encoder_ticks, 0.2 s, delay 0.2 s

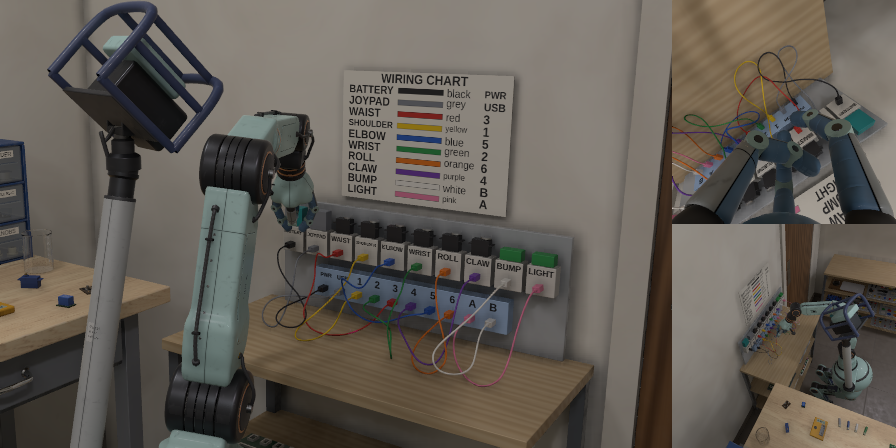R joints -23 -11 90 -2 60 -6, 466 172 259, 41 22 -89, 78 41 46, 25, tips 0 28 103, 15 9 147, -15 8 147. Torso joints 48. Base. Camera -942 -800 652, 83 51 -22, 53 -85 1
1789,1926,3075,2025,2734,1975,25,0,28,103,15,9,147,-15,8,147,48,0,0,2048

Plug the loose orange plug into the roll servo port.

1789,1926,3072,2025,2739,1974,25,0,28,103,15,9,147,-15,9,147,48,0,0,2048
